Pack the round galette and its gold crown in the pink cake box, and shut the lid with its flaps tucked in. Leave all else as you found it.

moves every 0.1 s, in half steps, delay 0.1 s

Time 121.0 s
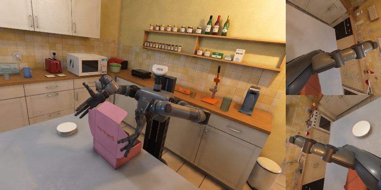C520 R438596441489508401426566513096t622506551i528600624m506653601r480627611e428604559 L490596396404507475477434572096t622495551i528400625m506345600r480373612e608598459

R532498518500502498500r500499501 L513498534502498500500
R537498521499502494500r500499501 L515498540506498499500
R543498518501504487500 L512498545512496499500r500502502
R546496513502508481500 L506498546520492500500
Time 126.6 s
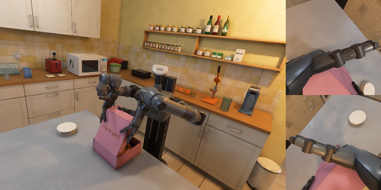C520 R473606447550550429435576507096t622506551i529603624m506653601r480632610e434609547 L490607431423550540484424563096t622496550i528400625m506345600r480374613e599599457

R508508507495500503500i499494501 L506506509497500505500r500498497
R513514514491500506500i499494502 L511514514493500508500r500497496
R519520521487500507500i499495501 L517522521490500510500r500497497
R521528524486500509500i500498501 L521528524488500513500r500499500
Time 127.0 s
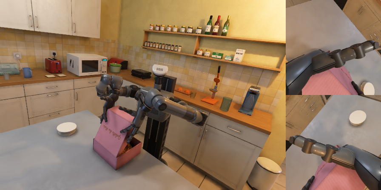C520 R474608449549548427432574504096t622506551i528598625m506653601r480631610e431611551 L492609433421548538487426566096t622496550i528400625m506345600r480371609e606601458

R524532526486500511500i500502500 L522532526486500513500r500504504
R522538526486500511500i501506498e485528528 L523538524486500513500r500504504
R520542526486498511500i500503499 L523540522488500513500r500504504
R516544527488498511500i500503499 L523544520488502511500r501505504
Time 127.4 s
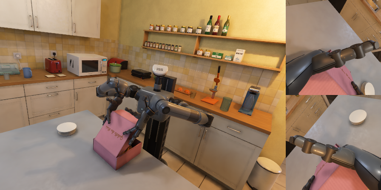C520 R478614454545545423427568497096t622506551i528599625m506653601r480631610e429615555 L496615438417545533492432573096t622496550i528400625m506345600r480371611e616604461

R512544526490496510500i500503499 L524544515488506509500r501506504
R505542525496492511500i500502499 L524542509488510502500
R501540524501488514500 L523538503487512499500r500503501
R498534519503486514500i500499500 L516530501489512496500r500499498e519496512
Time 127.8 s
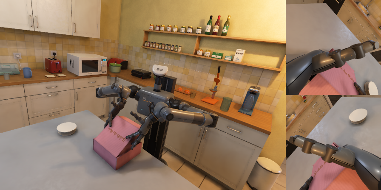C520 R481624460544543421422561490096t622506551i529601624m506653601r480631611e427619562 L501624441416543532499439579096t622496550i528400625m506345600r480375614e626605466

R499522513504488509500i500499501 L512522499491512496500r500496496
R495500507503494505500i500497501 L506500499493508497500r500496498
R494480501500498502500i500497501 L503480493
R489462496498502498500i500499500 L499464488502496500500
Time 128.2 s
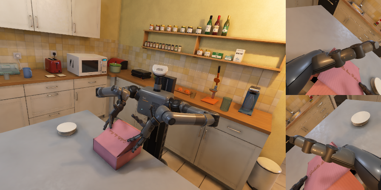C520 R480628463546548426418555484096t622506551i528599625m506653601r480630611e425619566 L504628441420548535504445584096t622496550i528400625m506345600r480372611e628605468

R481456498499504496500i500501500 L501458484504494501500
R469458509499506494500i500502499 L513458475505496503500
R457464521 L527464462504496501500
R446472536500502498500 L543472452502496502500
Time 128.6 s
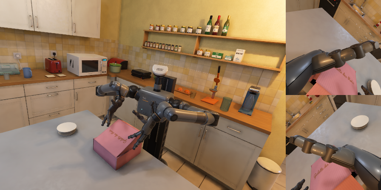C520 R476620463546546424419557486096t622506551i528599625m506653601r480630611e425616567 L505620437418546534502443582096t622496550i528400625m506345600r480373612e628604467

R440478545500502498500 L552476448
R451484539 L544484458
R467490527i500499501 L531490471
R484496512 L515496485
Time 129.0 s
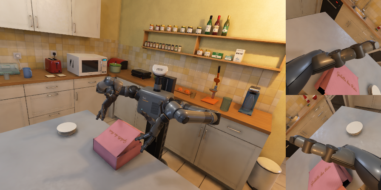C520 R465615471545545423420558487096t622506551i528600624m506653601r480630611e423615580 L515615427417545533501442582096t622496550i528400625m506345600r480373612e631603470

Ri500501500 L505500495502498500500
Ri500501500
L500500500500500500500
hold
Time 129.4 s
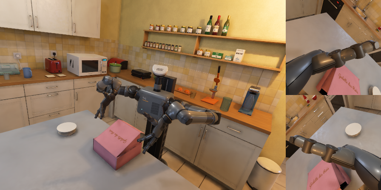C520 R463614473545545423420558487096t622506551i529601625m506653601r480630611e423614583 L517614425417545533501442581096t622496550i528400625m506345600r480373612e632603471

Ri500501500
L498500502t494506516i500502500m500517515r502523509
R496502493500496500500i500502499 L497498503498504498500t473514543i499508500m500556525r503529509
R492504481498488500500i500503499 L495494505495508495500t445513560i499510500m500556521r503526506
R486510464498478502500 L493490508489516488500t419502553i500503499r501515501
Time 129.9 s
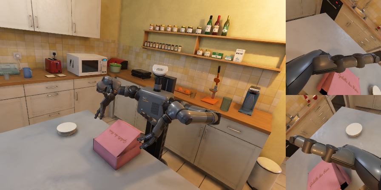C520 R463614472547545424420558485096t622506551i529601625m506653601r480630611e423615583 L516614425418546534502443582096t605508581i528406625m506383623r482397621e632603471

R481516451499472504500i500503499 L490488510486522484500t422491530i500502499m500512500r501506500
R478518443499468504500i500503499 L486488513484524483500i500501500m500505500r500505500
R477518439499464504500i500503499 L487486515484524481500t479489502m500505500r500504500
R479518439497464507500 L487484515484526481500m500504500
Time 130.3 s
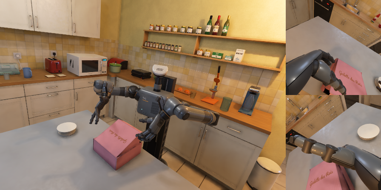C520 R459618460563547438425555465096t622506551i529605624m506653601r480630611e424621575 L514612428432561541510452587075t518500625i528410625m506407625r483409621e625602466

R479516439497464507500i500502499 L487484515482526481500t499502500i500502500m500501500
R479516439499464504500 L487484515482526481500t500494501i500507500m500505500
R483516440499466504500i500502499 L485486517484526481500t500501500i500499500m500501500
R491518447497472505500 L482490520484526481500t500491500i500503500m500502500
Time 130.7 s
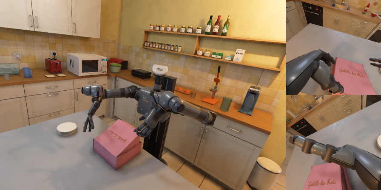C520 R455621449575549454433553447096t622506551i529604624m506653601r480630611e426624566 L512609431448573544520460590068t517497625i527414625m506411625r484410621e620601463

R503516456497480505500i500503499 L479496525482526481500t500484499i500507500m500503500
R514514468498490502500 L476500530482526481500t500481499i499510500m500505500
R524514477i500503499 L473506534481526479500t500506499i501495500m500498500
R528514480 L469510535483526479500i501491500
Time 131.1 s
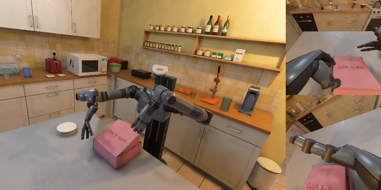C520 R457626440579550464440551438096t622506551i529607623m506653601r480630611e430626554 L507610438471586541534469589050t517483624i527418625m506414625r484410621e609598459

R530514479 L467510536484526481500
R531516481 L468510533482526481500
R531516481 L471510535482528481500
R531514481 L471510537484528481500
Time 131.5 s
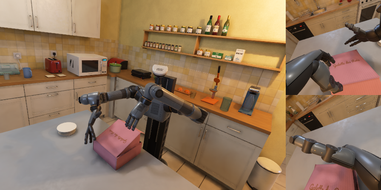C520 R464629435579550464439550438096t622506551i529608623m506653601r480630611e432627551 L501612445492594533548474584069t517496624i527411625m506410625r484410621e599596458

R530516479 L469510535484526481500
R528516480 L468510533484524483500
R527514482 L472510532484522483500
R522510487 L481508525487518486500
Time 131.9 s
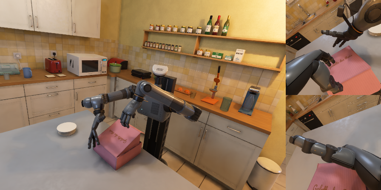C520 R469632431579550464439550438096t622506551i529608623m506653601r480630611e434627548 L496614451508597523558477578069t517496624i527411625m506410625r484410621e591593457

R515506493 L487504517492512491500
hold
L498500502500502500500
L500500500
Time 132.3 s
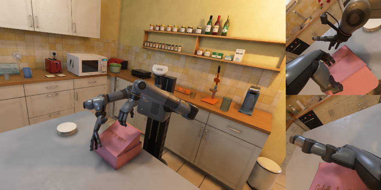C520 R472633430579550463439550438096t622506551i529608623m506653601r480630611e435628546 L494615454515597517562477575069t517496624i527411625m506410625r484410621e586592458

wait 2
R500500500
L502502502498500502500
R502500502 L503506503495500505500e516496501
R503500503e502508500 L506514507488500509500
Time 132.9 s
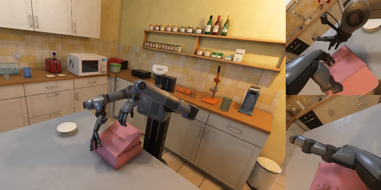C520 R472633430579550463439550438096t622506551i529608623m506653601r480630611e435628546 L494615454514598517563478574069t517496624i527411625m506410625r484410621e587592458

R503502505 L509520512481500514500
R504504507 L512526516477500519500
R504502507 L512528518476500521500
R504504507 L512532518474500522500
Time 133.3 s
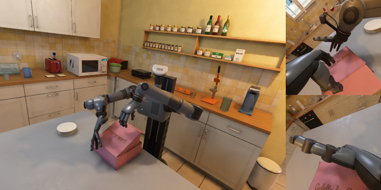C520 R472634431579550463439550438096t622506551i529608623m506653601r480630611e435629547 L495620456504600504564494576069t517496624i527411625m506410625r484410621e594593458

R504504507 L512532518474500522500
R504504507 L510532518476500521500
R503502505 L509532514476500521500
R503500503 L506528509476500521500
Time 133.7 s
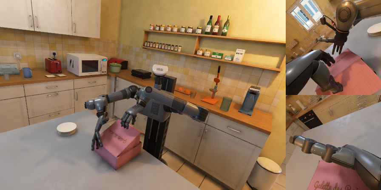C520 R473634432579550463439550439096t622506551i529608623m506653601r480630611e435630548 L497626459488598485563519575069t517496624i527411625m506410625r484410621e604594459

R502500502 L500522502479500519500
L492512493488500509500
L487502486500500500500
L486492483510500492500
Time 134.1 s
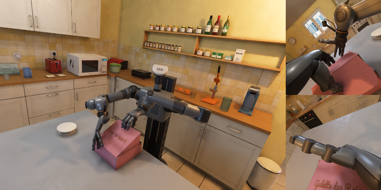C520 R474634433578550463439550438096t622506551i529608623m506653601r480630611e434630548 L497631459476593471559538571070t517497624i527411625m506410625r484410621e607596459

L486486483517500484500t500499500
L489484486519500484500
L490488490516500488500
L494492493509500494500
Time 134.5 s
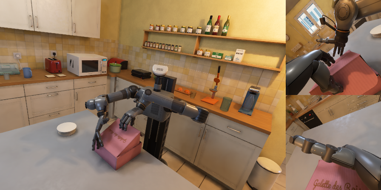C520 R474635433579550463439550439096t622506551i529608623m506653601r480630611e434630548 L494629456485597481562524574071t517498624i527411625m506410625r484410621e603596458

Lt500497500
hold
hold
L500502498500500500500t500497500
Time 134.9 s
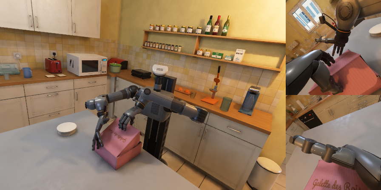C520 R474635433579550463439550438096t622506551i529608623m506653601r480630611e434630548 L494628455487598485563519575070t517497623i527411625m506410625r484410621e601596458

L497504495503500497500
L492506491509500492500
L487510486512500489500
L486514483512500489500
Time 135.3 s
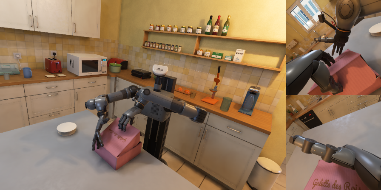C520 R474634433579550463439550438096t622506551i529608623m506653601r480630611e434630548 L493629454491599490564514576070t517497623i527411625m506410625r484410621e598596457

L488514484509500492500
L492512491505500495500t500497501
Rr500499501 L497506495
Lt500496501
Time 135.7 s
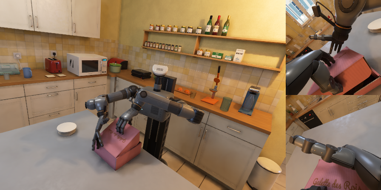C520 R474635433578550463439550438096t622506551i529608623m506653601r480630611e434630548 L491631452497600496564505577071t517498623i527411625m506410625r484410621e595597457

L500502498t500495500
hold
Lt500495500
Rr500499501
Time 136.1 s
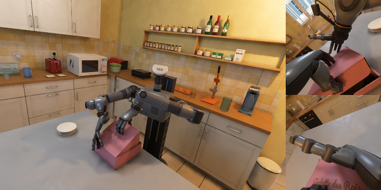C520 R474635433579550463439550438096t622506551i529608623m506653601r480630612e434630548 L491631452497600496564505577070t517497624i527411625m506410625r484410621e595597457

hold
hold
L500504500497500503500
L500508502493500506500
L503516505490500510500
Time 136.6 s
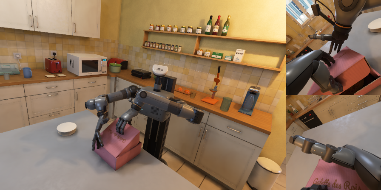C520 R474635433579550463439550438096t622506551i529608623m506653601r480630612e434630548 L491632452496600494564508576069t517497623i527411625m506410625r484410621e596597457

L506524507484500514500
L508528509481500516500
L511530512481500516500
L516528517483500514500
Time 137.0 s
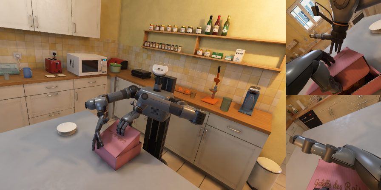C520 R474635433579550463439550438096t622506551i529608623m506653601r480630612e434630548 L491636453487598484563521575069t516496623i527410625m506410625r484410621e600599457

Rr500499501 L519522523486500513500
R497498497 L520518524491500508500
R492494491r500499501 L519516523498500500500t500498500
R485490487 L514518516505500495500t500501500m500502500
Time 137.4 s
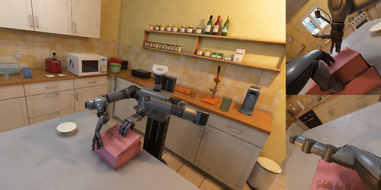C520 R473634432579550463439550438096t622506551i529608623m506653601r480629612e435629548 L495641458478594474560534572068t517493624i528409625m506409625r484410621e606600458

R479484486 L508520509510500492500t500503500
R478480494 L503520505510500492500i500501500
R479476507 L503518503507500492500m500502500
R476472513 L501516504505500495500
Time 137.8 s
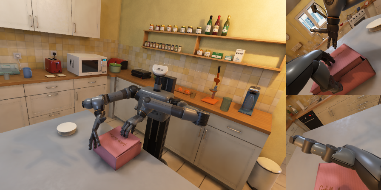C520 R469631430579550464440551438096t622506551i529608623m506653601r480629613e435627547 L497645460483596479562527574069t517496624i527410625m506409625r484410621e605601458

R479472517 L500512502503500497500m500503500
R479474517 L500510500
R481476516 L502508500
R486480513
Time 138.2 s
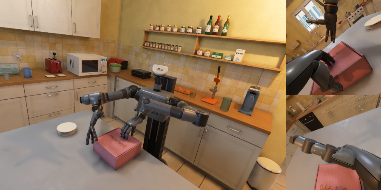C520 R465626433579550463439550438096t622506551i529608623m506653601r480628613e434625548 L497647460485597481562524575069t517496624i527410625m506410625r484410621e605602457

R491488508 L500504500m500501500
R497494503
hold
hold
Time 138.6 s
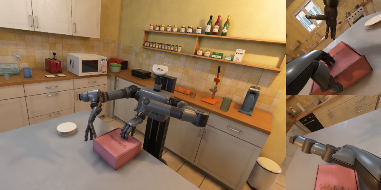C520 R463623435579550463439550438096t622506551i529608623m506653601r480628613e433624550 L497648460484597481562525574069t517496624i527410625m506410624r484410621e605602457

hold
R495496507 L502496502
R491488516 L502486502
R483476528 L500468502
R480464541 L503456503m500499500
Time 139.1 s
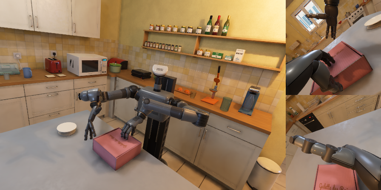C520 R461621437579550463439550438096t622506551i529608623m506653601r480628613e431623552 L498646460485597481562524575068t517496624i527410625m506411624r484410621e605601458

R480460549 L510450498
R481460553500500500500 L518448490
R488460558 L533448473
R495462564 L549450459
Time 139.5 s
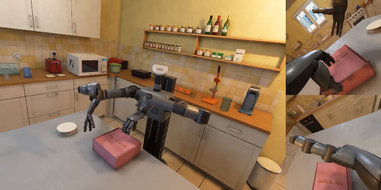C520 R457613448578550463439550439096t622506551i529608623m506653601r480628613e427621560 L500635459485597481562524574069t517496624i527410625m506410624r484410621e611597460

R502464567 L560450446
R504464569 L565452441
R504466567 L565454441
R503468563 L560456446
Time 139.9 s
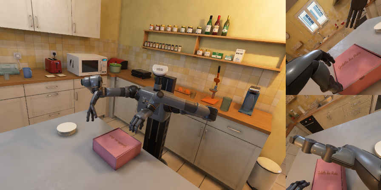C520 R457606461578550463439550439096t622506551i529608623m506653601r480628613e425619569 L512626449484597481562525574069t517496624i527410625m506410624r484410621e623594467

R502476547 L547466459
R502484530 L531478473
R501494514 L513490485
hold
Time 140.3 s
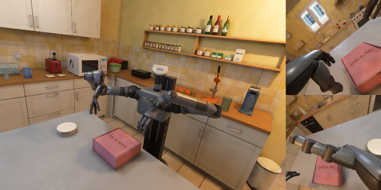C520 R458600472578550463439550439096t622506551i529608623m506653601r480628613e423617576 L522618439484597481562525574069t517496624i527410625m506410624r484410621e633593475

hold
hold
hold
hold
